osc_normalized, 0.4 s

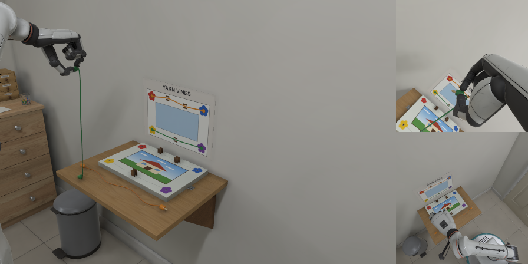R 536 316 457, 47 -6 -88, 87 17 46, 2, tips 25 49 155, 26 81 157, 9 64 90, -14 61 80, -31 59 73. Base. Camera -66 -666 690, 75 54 -39, 60 -80 4

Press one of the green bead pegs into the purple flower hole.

[-0.010, -0.460, -0.006, -0.108, 0.040, -0.038, 1.00, 0.003, 0.024, -0.012, 0.002, -0.019, -0.013, 0.000, 0.000, -0.007, -0.005, -0.001, -0.007, 0.000, 0.000, 0.000, 0.000, 0.000, 0.000]
